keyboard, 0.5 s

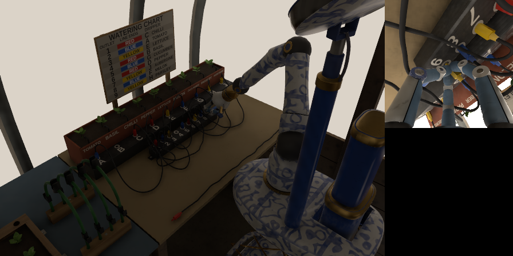R 63 980 1395, -54 75 38, -65 -65 39, 2, tips 0 -3 141, 11 4 145, -11 5 145. Base. Camera 1037, -1 62 79, 100 1 0

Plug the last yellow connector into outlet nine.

> f2 k1 x2
